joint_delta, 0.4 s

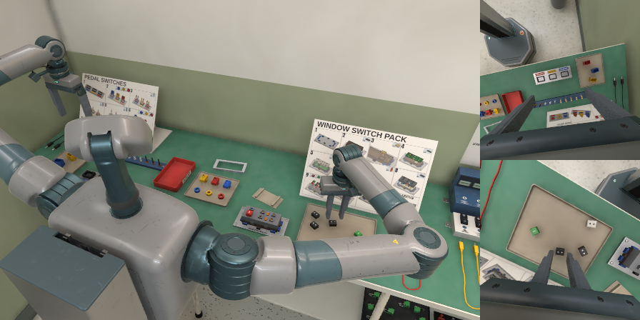R joints 76 60 -77 106 84 -93 23, 569 -377 56, 0 0 -100, -39 92 0, 34. L joints 1 112 9 101 114 -95 13, 436 587 301, 0 0 -100, 0 100 0, 128. Torso joints 659. Base. Camera -295 -442 992, 69 34 -64, 42 -91 -3

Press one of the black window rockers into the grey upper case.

R471497492494477528489500 B500500500
